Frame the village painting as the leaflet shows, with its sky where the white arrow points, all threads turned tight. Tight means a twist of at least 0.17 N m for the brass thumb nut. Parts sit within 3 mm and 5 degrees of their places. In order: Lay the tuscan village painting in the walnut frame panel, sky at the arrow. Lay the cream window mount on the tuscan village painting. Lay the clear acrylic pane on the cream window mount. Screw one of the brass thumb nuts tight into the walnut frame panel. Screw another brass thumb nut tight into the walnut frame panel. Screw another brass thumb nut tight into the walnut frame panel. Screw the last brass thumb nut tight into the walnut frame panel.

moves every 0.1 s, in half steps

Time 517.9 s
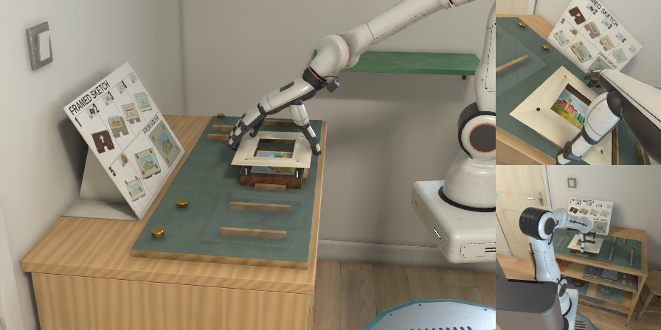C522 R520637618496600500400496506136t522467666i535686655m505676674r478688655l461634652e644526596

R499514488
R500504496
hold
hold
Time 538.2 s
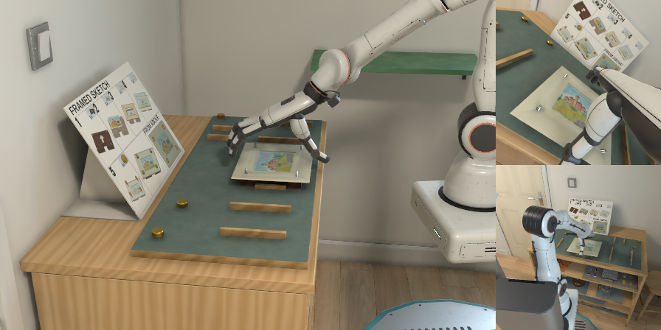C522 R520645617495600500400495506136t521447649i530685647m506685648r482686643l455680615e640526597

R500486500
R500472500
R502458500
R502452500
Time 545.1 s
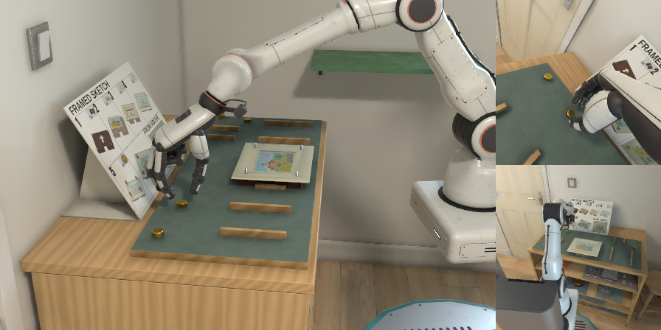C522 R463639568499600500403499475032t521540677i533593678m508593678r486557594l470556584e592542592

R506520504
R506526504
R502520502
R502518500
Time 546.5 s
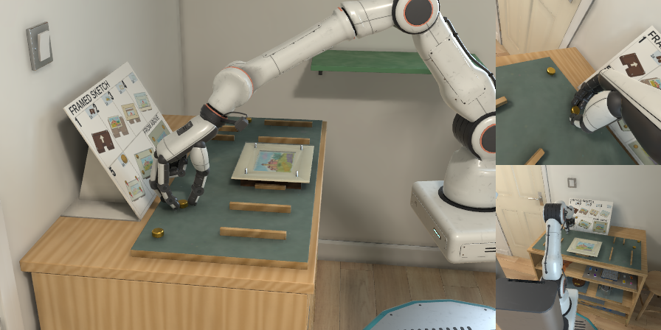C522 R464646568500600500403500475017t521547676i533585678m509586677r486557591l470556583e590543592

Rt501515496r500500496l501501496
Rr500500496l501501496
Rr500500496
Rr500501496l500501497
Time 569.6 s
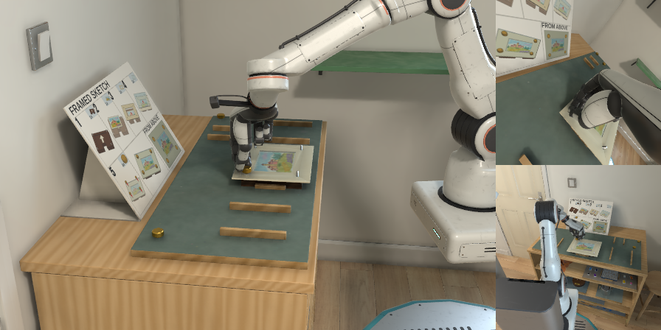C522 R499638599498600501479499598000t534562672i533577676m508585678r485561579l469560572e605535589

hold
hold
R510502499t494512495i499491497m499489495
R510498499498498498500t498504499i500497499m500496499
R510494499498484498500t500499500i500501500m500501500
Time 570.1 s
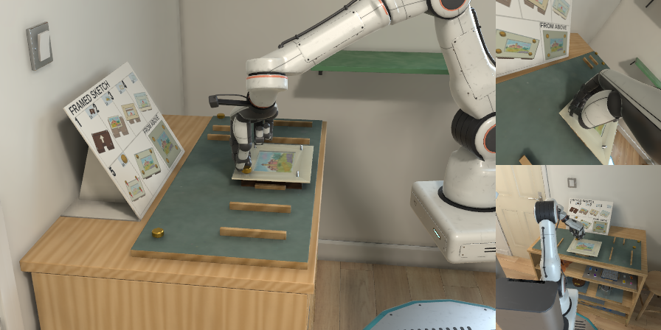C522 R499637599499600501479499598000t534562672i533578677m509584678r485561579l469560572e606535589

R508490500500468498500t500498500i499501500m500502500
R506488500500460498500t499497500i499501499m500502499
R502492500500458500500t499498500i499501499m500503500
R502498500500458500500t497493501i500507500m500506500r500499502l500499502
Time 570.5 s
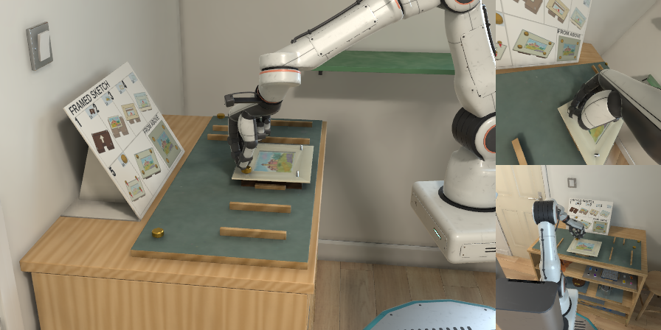C522 R500636599500600501454499589003t534559672i533580676m509586677r485561579l469560572e613531591

R502504500500460500500t492486503i501511501m500507500l500500504
R502506500498460502500t490485503i501510501m500505500r500497508l500498505
R502506500498462502500t491488503i501507501r500498505l502497508
R502502502500476502500t494493502r500498509l501498505
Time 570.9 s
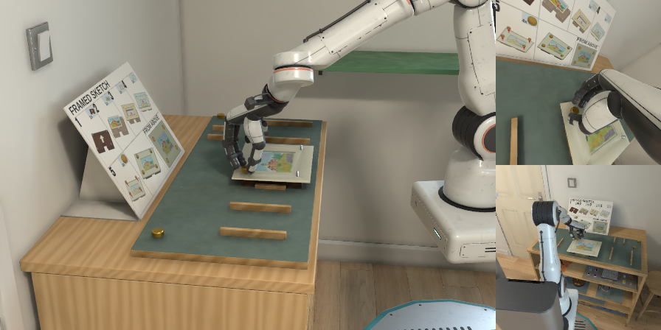C522 R500637599500600501433500574025t526545675i533591677m509593677r485559584l468558577e619529593

Rr500499507l501500504
Rr500499506l500500502
Rt499499500l501500502
R502500500t499504500i500498501m500498501r500500502l501498503
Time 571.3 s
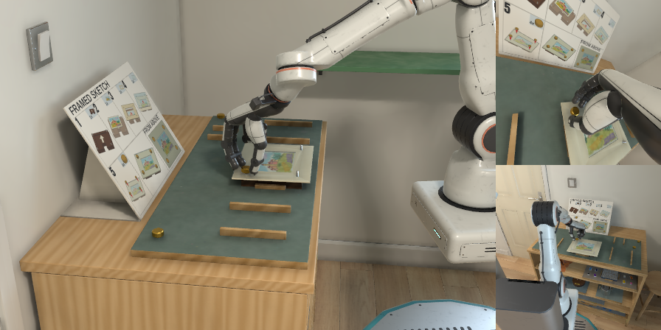C522 R500638599499600501428499569031t522540677i534593678m509593677r486557593l469557582e620529593

R504502500t499506500i500496501m500496501l501499502
R504504500i500495500m500495500
Rt500505500i500493500m500494500
R502502500t500505500i500493500m500494500
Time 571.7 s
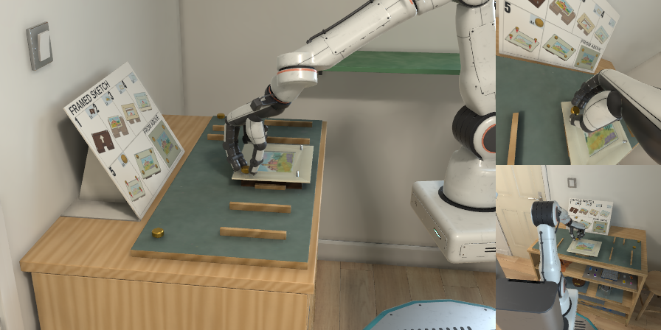C522 R500638599499600501428499569021t521545677i534588678m509588678r486557594l470556584e620529593

Rt500505500i500494500m500495500
R502502502500502500500t500502499m500499499
R502502502500516500500t501510497i499495498m500495497r500500498l500500499
R502502500500530500500t502519494i498491497m500491496r500500496l501500496
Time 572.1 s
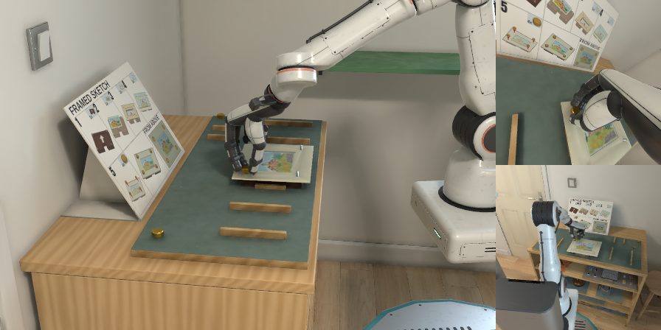C522 R500638599499600500432499573016t521547677i534583679m509585678r486557594l470556584e619529593

R502502500500536500500t503525491i497489495m499488495r500500496l501501496
R502502500500538500500t504524492r500500496l501501496
R502502500500540498500r500500496l501501496
R502500502500540498500t507522493r500500496
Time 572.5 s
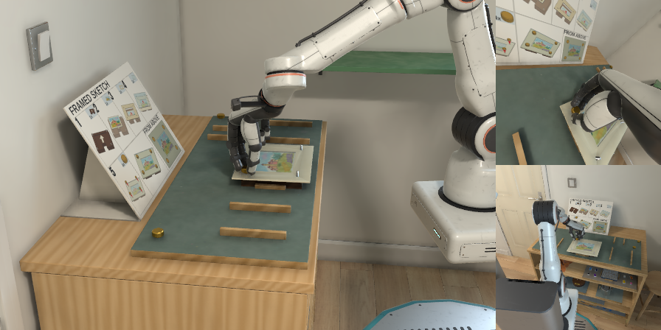C522 R500638598499600500454499589014t517549676i534582677m508586678r486557589l470557579e613532591

R502500502500540498500r500501496l501501497
R504500502500538498500t509523492i498490497r500501496l500501497
R502502502500538500500
R504502502500538500500r500501496l500501497
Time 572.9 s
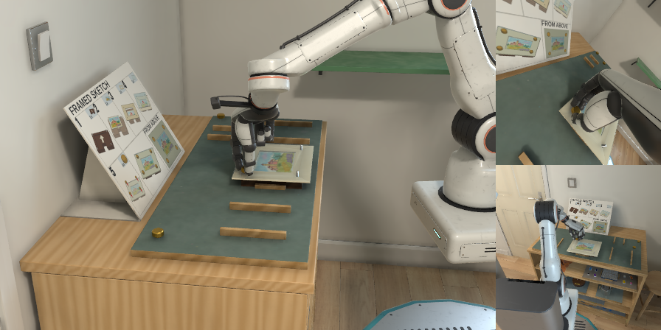C522 R500638599499600500482500598013t517549676i534582678m508585678r486558584l470558575e605535588

R502500500500540498500
R500500500500540498500
R500500502500538500500t510522493i497488496r499502498l500501499
R500500502500538500500
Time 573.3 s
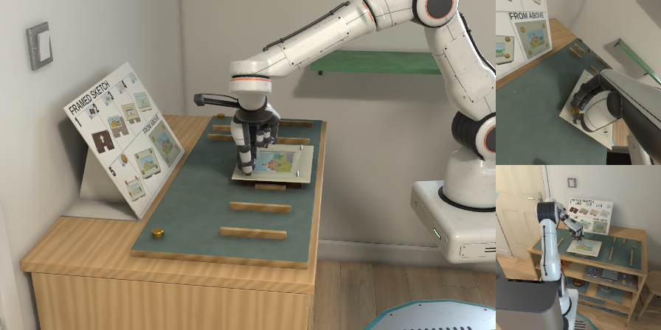C522 R500638598499600501511499599012t515550675i534582678m508585678r486559581l469559573e597539587

R502500502498540498500t514522493m500488495
R502500502498538498500i497490496r500502499
R504502500500522500500
R506502500500510500500
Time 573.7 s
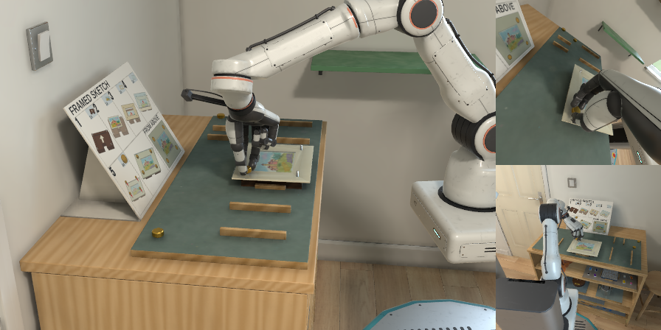C522 R499638599499600501533500594012t519550676i534580677m509587679r486561580l469560573e590544586

Rt505521493i498492497m499485493
hold
Rt500515495i498495498m500489495
R506496498t500505499i499498500m500496499
R506494498t500499500i500501500m500501500
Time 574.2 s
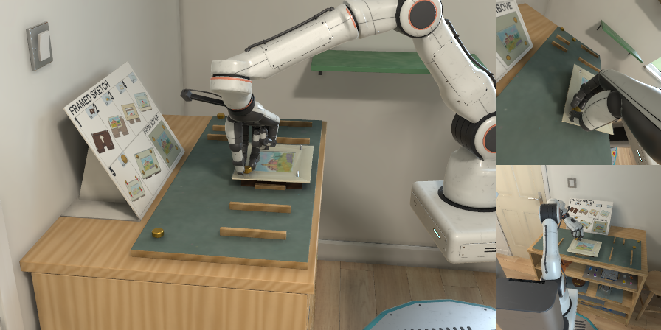C522 R499638599499600501534500594011t526551676i534580677m509587678r486561580l469560572e590544586

R506492498i500501500m500501500
R506488498t500499500i500501500m500502500
R500476496500498500500t500498499i499501499m500502500
R493464488500494500500t499494500i499506499m500505500r500499502l500499502
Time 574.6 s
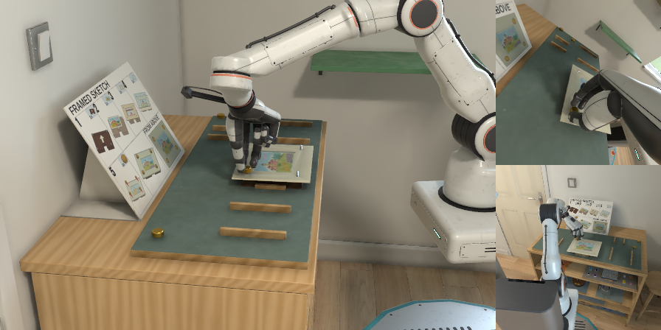C522 R500636598500600501535500594015t526549676i534583678m508588679r486561580l469560572e591543586

R476468465500482500500t497492500i500510500m500505499r500500505l500500504
R459480442500468498500t496493501r500499506l500498505
R446490421500456498500i500505501r500499504l501497508
R442496415500450500500t498498500m501500500r500496506
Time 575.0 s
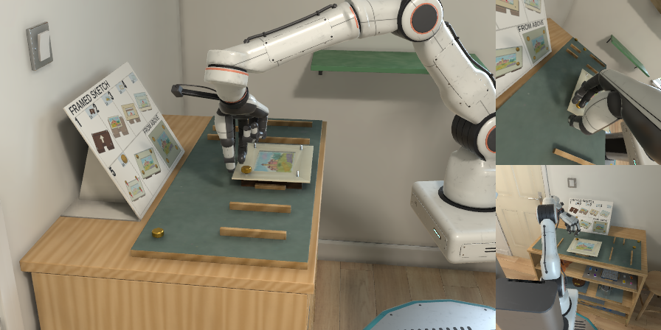C522 R491631586501600501513499599031t523541677i534592678m508594678r486560586l469557578e589546581

R439498413498446502500t499499500r500498507l500500504
R437498410498446504500t499499500r500498506l501500503
R439498413498448504500
R439498413498446504500r500500502
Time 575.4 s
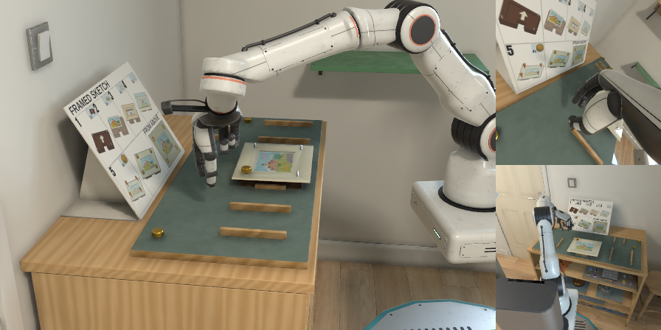C522 R478631567501600501474499597032t522539677i533593678m509593678r486557593l470556584e585550574

R437496410498446504500
R437496410498446504500l500499501
R437498410496446502500
R438500417496450504500
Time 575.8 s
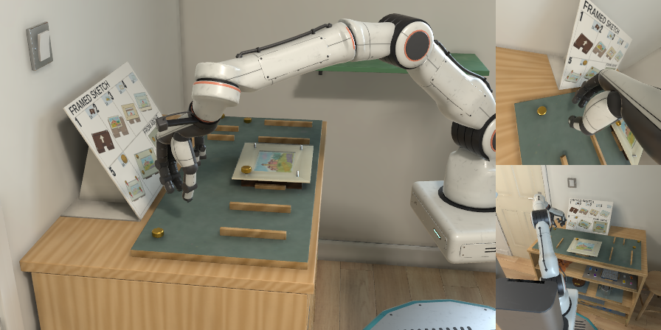C522 R464631547502600502438500578032t522539677i533593678m509593678r486557594l470555585e581558568

R446510427496456504500
R457524440496464504500
R474536463498480504500
R489538483
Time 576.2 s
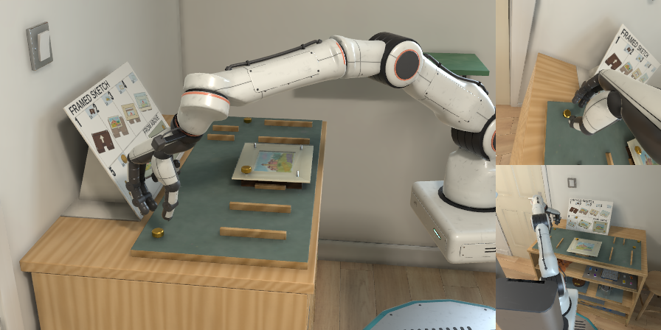C522 R455635535501600502421500561032t522539677i533593678m509593678r486557594l469555585e576566564

R496522498
hold
hold
R502498502498500502500
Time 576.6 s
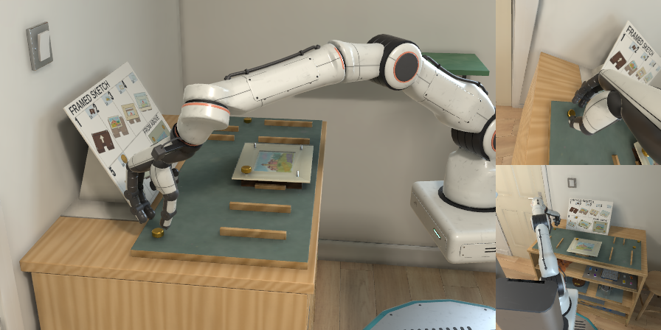C522 R454639534500600501420499560032t522539677i533593678m509593678r486557594l469555585e576566564

hold
hold
R504508504
R508520506498500500500
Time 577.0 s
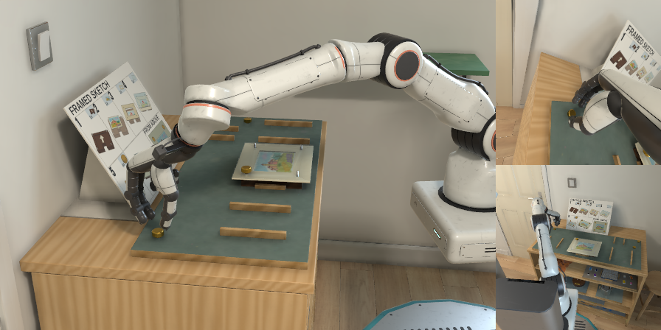C522 R454640534499600500420499560032t522539677i533593678m509593678r486557594l469555585e576565564

R508524506
R504520504
R502518502
R502516502
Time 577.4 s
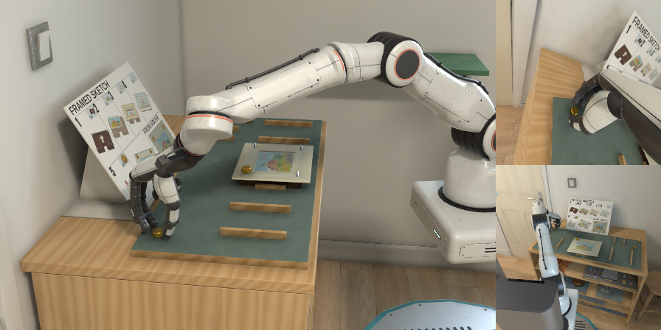C522 R455645534500600500420500560032t522539677i533593678m509593678r486557594l469555585e576565565

R502508502
hold
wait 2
Rt500503500i500497500m500498500
Rt500508500i500492500m500492500
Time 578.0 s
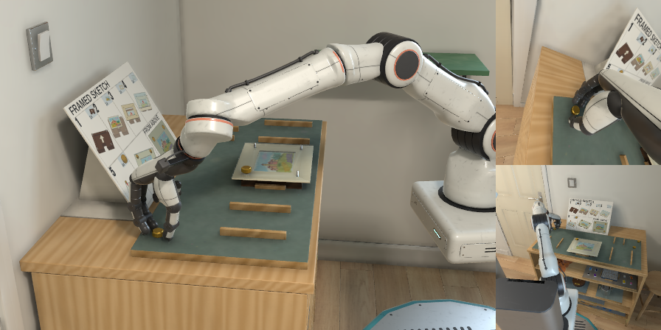C522 R455646534500600499420500560032t522540677i533593678m509593678r486557594l469555585e576565565

Rt500502500i500499500m499500500
Rt500507498i500498499m499498499r500500499l501501499
R500502502t501512497i499496499m500496499r500500496l501501496
Rt501518496i499492498m500491498
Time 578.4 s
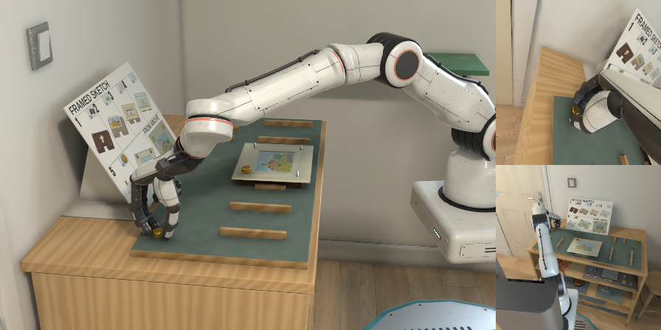C522 R455646534500600499420500560025t521543676i533589678m508590677r486557593l470556584e576565564

Rm500493498r500500496l501501496
Ri499494498r500500496l501501496
Rm500494498r500500496
Rr500501496l500501497
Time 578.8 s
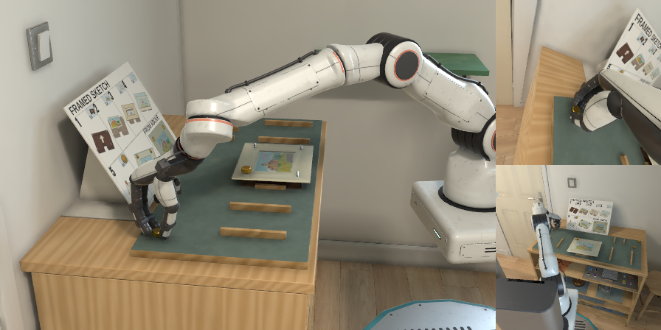C522 R455646534500600499420500560016t522549676i533586677m509587677r486557588l470557579e576565564

Rt501511497r500501496l500501497
hold
Rr499501496l500501497
R502496502
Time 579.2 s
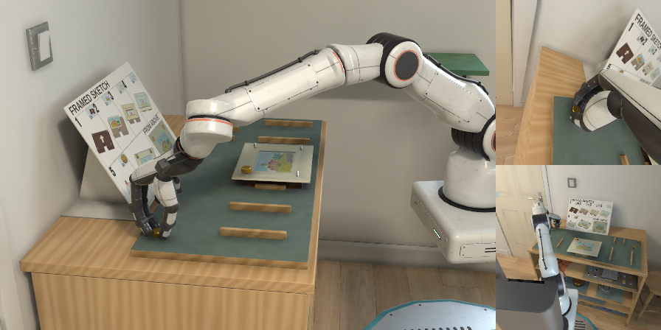C522 R455646534500600499420500560016t522549676i533586677m509586677r486558583l470558575e576565564

R504480504r499501497l500501497
R504460504
R508432508500498502500r500502499
R515422513500496500500
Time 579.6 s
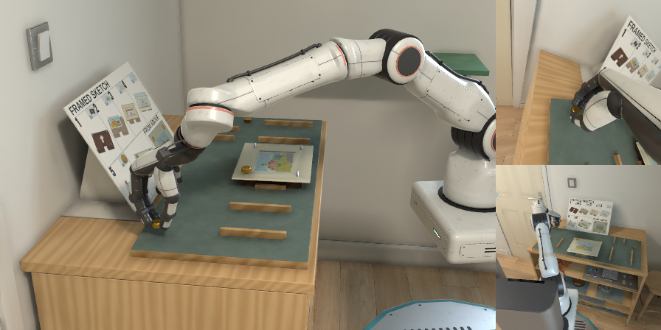C522 R455641535500600500420500560016t522549676i533586677m509586677r486559580l469559572e578562565

R531442526500488500500
R548474539500478498500
R560488547500472500500
R569492554498468500500
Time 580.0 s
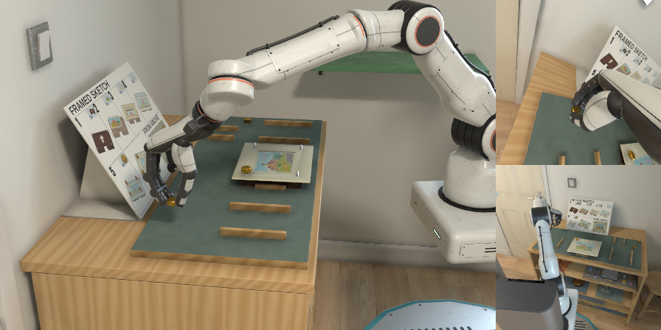C522 R463631541500600500413500550016t522549676i533586677m509586677r486560580l469559572e589548573

R577496560498464500500
R579496564500462500500
R577496562500464498500
R577498560500466498500
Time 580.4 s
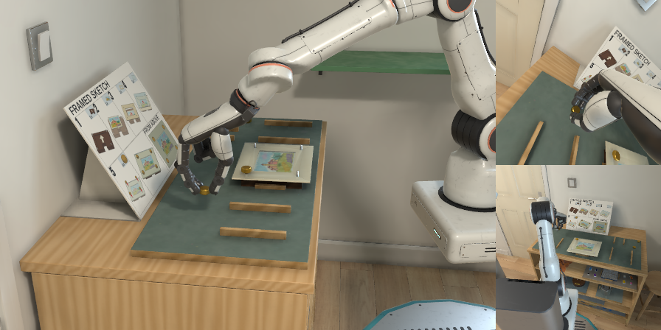C522 R481631555499600500402499520016t522549676i533586677m509586677r486560580l469559572e608534585

R575498560500466498500
R573498560500466498500
R567498556498466498500
R563498551498470498500
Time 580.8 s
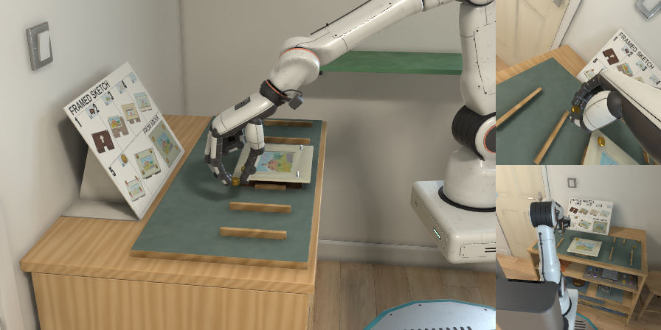C522 R495631566499600500400499497016t522549676i533586677m509586677r486560580l469559572e624528593

R558496547500472498500
R556498545500472498500
R556498545500474496500
R556498545500474496500
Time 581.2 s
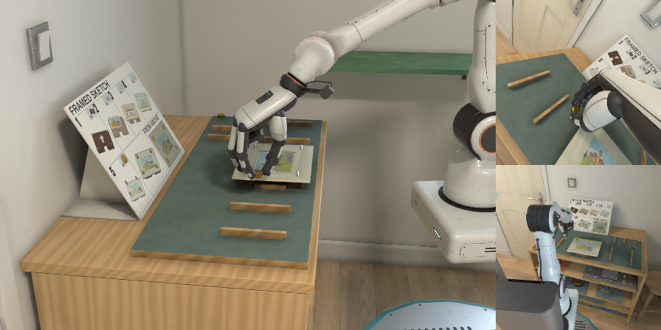C522 R509631577498600500404498473016t522549676i533586677m509586677r486560580l469559572e636527596

R560498547498470496500
R563498549498468498500
R563498551498468498500
R561498549500468496500
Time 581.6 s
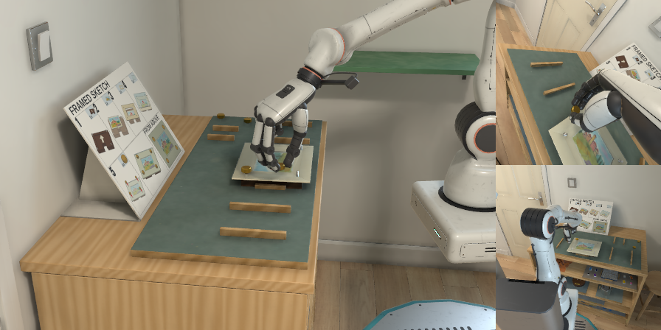C522 R523631588498600500412498452016t522549676i533586677m509586677r486560580l469559572e645526596

R554504543500472496500
R539514528498484496500
R523518517498492496500
hold
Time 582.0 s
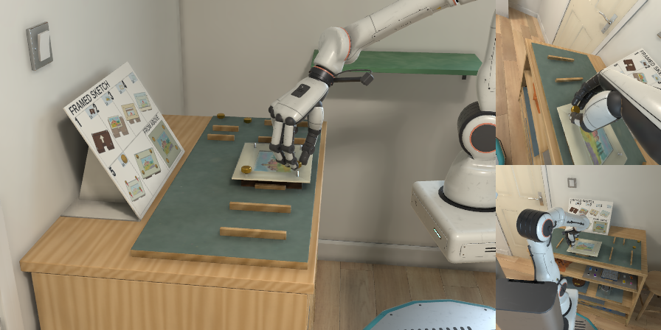C522 R531633594498600499419498441016t522549676i533586677m509586677r486560580l469559572e647526595

R502502502
hold
hold
hold
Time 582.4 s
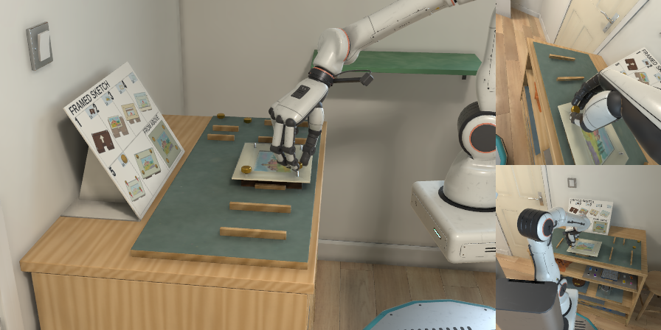C522 R532634595499600499420499440016t522549676i533586677m509586677r486560580l469559572e646526596

R500504500502500500500
R500508502
R502510502
R502508502
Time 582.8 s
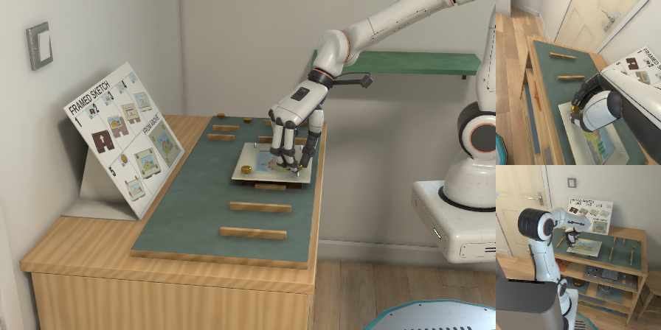C522 R532635595499600500420499440016t522549676i533586677m509586677r486560580l469559572e646526596

R500506500
R500506500t500512496i500495499r499501499
hold
hold
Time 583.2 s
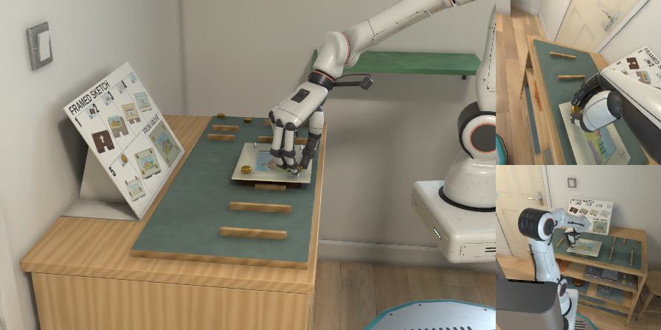C522 R532636595499600500420499440015t522549676i534586677m509586677r485561580l469559572e645526596

R500504500
R498504500
hold
R500504498
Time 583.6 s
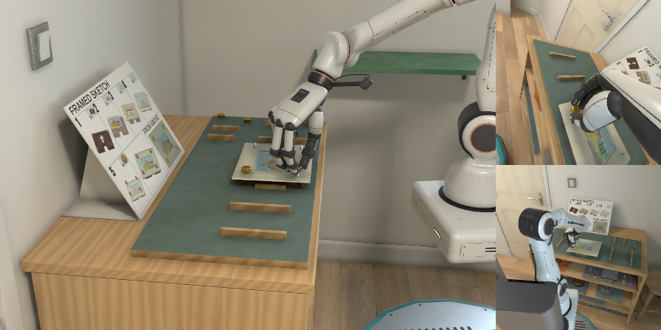C522 R532636595499600500420499440015t522549675i534586677m509586677r485561579l469559572e645526596

R502504498
R504504498
hold
R504504500
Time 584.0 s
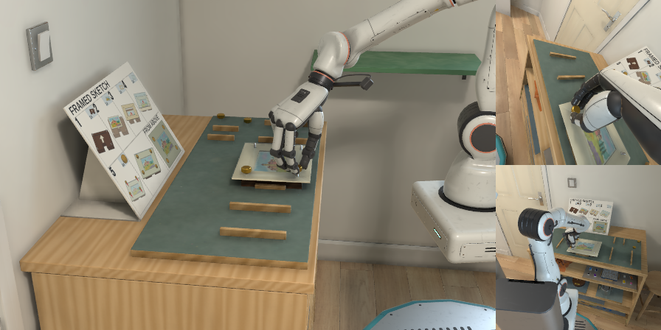C522 R532636595499600500420499440015t521549675i534586677m509587677r485561579l469559572e646526596

hold
R504504502t501511497m499493497
R504504504500500498500
hold
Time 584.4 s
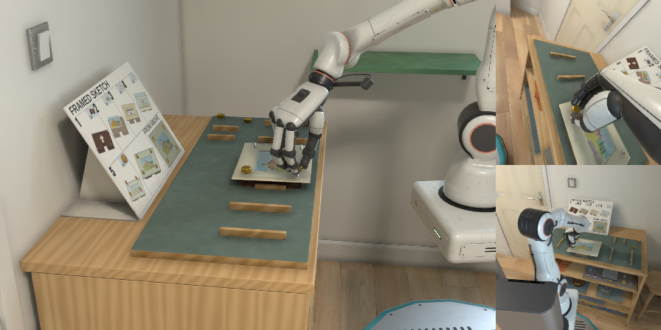C522 R532636595499600500420499440015t521550675i534586677m509587677r485561579l469559572e646526596

R500504502
R496500502
hold
R498498500
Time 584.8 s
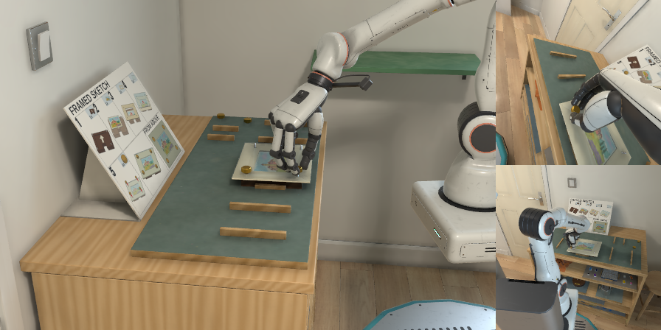C522 R532637596500600500420500440015t521549676i534585677m508586677r485561579l469559572e645526596

R498498498
hold
R500498498t502513497
hold
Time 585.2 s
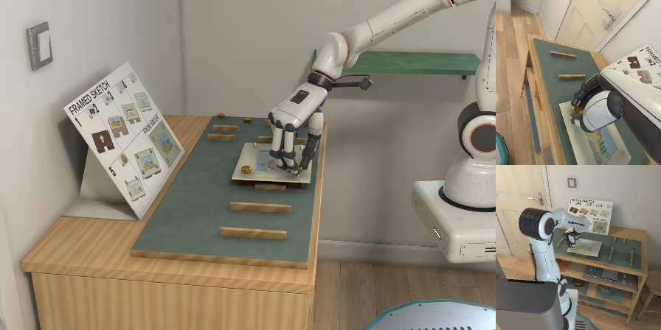C522 R532637595500600501420500440015t521549676i534585677m508586677r485561579l469559572e645526596

hold
hold
R502504500
R502508500500502500500
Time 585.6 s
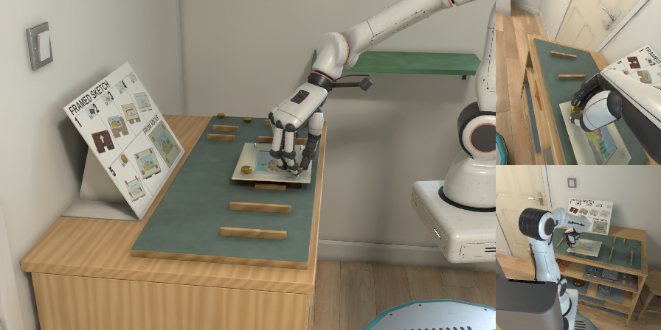C522 R532637595500600501420500440015t522549676i534585677m508586677r485561579l469559572e645526596

R500506498500516500500
R500502498500530502500
R500502498500536502500
R500502498500536502500
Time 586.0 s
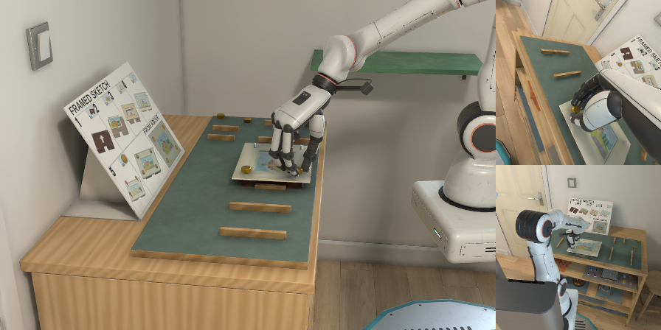C522 R532638595500600500410500456015t522549676i534585677m508586677r485561579l469559572e649527595

R500502498500524502500
hold
R498502498
hold
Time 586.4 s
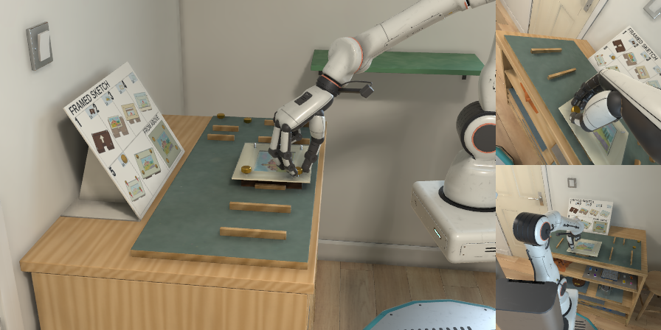C522 R532638595499600500406499466015t522549676i534585677m508586677r485561579l469559572e652527595

Rt501510497i499497499m500496499
R494502498t500503499i500499500m500499500
R490500497t500499500i500501500m500501500l500500501
R490500495500500500500i500502500m500502500l500500501
R490502495t500501499i500503500m500503500l501500500
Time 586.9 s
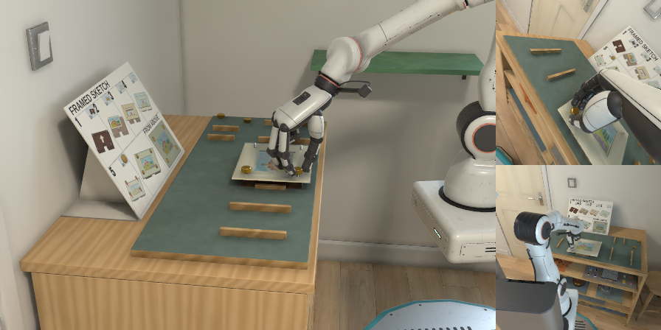C522 R531637595500600500406500466021t522543677i534585677m508586677r485561580l468559573e651527595

R488502497t500502499i500504500m500503500l501500500
R486502497t500499499i500506500m500506500r500499502l501499501
R487502479m500504501r500500505l500500504
R488500463t500502499i500503501m500503501r500498505l500499505
